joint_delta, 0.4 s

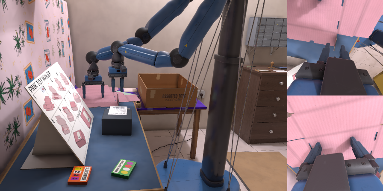R joints -9 41 33 0 -74 95, 629 -127 24, 0 0 -100, -100 -7 0, 94. L joints -28 20 81 0 -101 -58, 499 -10 94, 1 0 -100, -100 -7 -1, 34. Torso joints 756. Base. Camera 593 1256 467, -18 -94 -30, -98 18 3

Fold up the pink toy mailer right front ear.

R500510465501526499501 L499498439501558501501
